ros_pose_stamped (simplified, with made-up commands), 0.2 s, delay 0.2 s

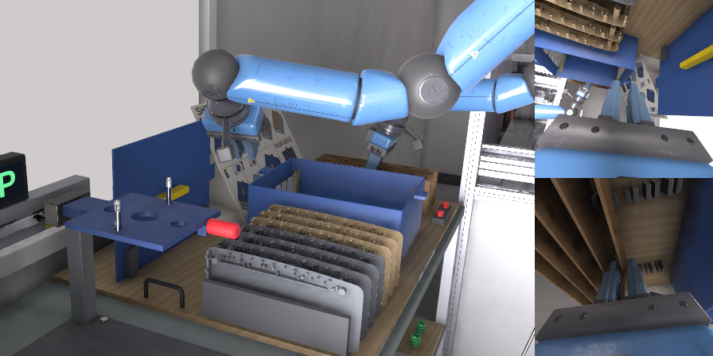R 641 -95 95, 30 9 -95, -29 96 0, 16. L 584 425 258, 31 -63 -71, 90 44 0, 16. Base. Camera -178 1218 549, 64 -71 -30, -74 -67 3
right_pose: {position: {x: 0.6412, y: -0.0945, z: 0.0948}, orientation: {x: -0.144, y: 0.977, z: 0.024, w: 0.157}}
right_gripper: {position: 0.0158}
left_pose: {position: {x: 0.5837, y: 0.4245, z: 0.2582}, orientation: {x: 0.491, y: 0.783, z: -0.201, w: 0.323}}
left_gripper: {position: 0.0156}
base: {forward: 0.0000, left: 0.0000, turn_left: 0.000}

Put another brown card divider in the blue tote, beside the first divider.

right_pose: {position: {x: 0.6413, y: -0.0945, z: 0.0949}, orientation: {x: -0.144, y: 0.977, z: 0.024, w: 0.157}}
right_gripper: {position: 0.0000}
left_pose: {position: {x: 0.5838, y: 0.4247, z: 0.2581}, orientation: {x: 0.491, y: 0.783, z: -0.201, w: 0.323}}
base: {forward: 0.0001, left: 0.0000, turn_left: 0.000}
